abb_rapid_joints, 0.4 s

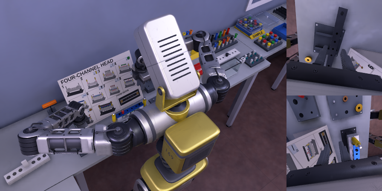R joints 93 32 -104 103 -90 77 -22, 425 -106 162, 0 1 -100, -100 -3 0, 27. L joints 86 61 -116 114 75 -64 -32, 365 272 68, 0 0 -100, 100 3 0, 38. Torso joints 473. Base. Camera -383 428 1216, 54 -37 -76, -53 -84 3
T_ROB_R: MoveAbsJ [92.7,32.2,-104.1,102.8,-90.2,77.0,-21.6], vmax, fine, tool0;
T_ROB_R: g_MoveTo 27.3;
T_ROB_L: MoveAbsJ [86.3,61.4,-116.4,113.9,75.3,-63.8,-31.9], vmax, fine, tool0;
T_ROB_L: g_MoveTo 38.1;
Set_torso [473.3];
Set_base [0.0,0.0,0.0];

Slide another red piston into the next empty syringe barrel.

T_ROB_R: MoveAbsJ [92.4,41.3,-106.4,95.0,-89.2,75.1,-38.5], vmax, fine, tool0;
T_ROB_L: MoveAbsJ [86.3,61.4,-116.4,114.0,75.3,-63.9,-31.9], vmax, fine, tool0;
Set_base [0.1,0.0,0.0];
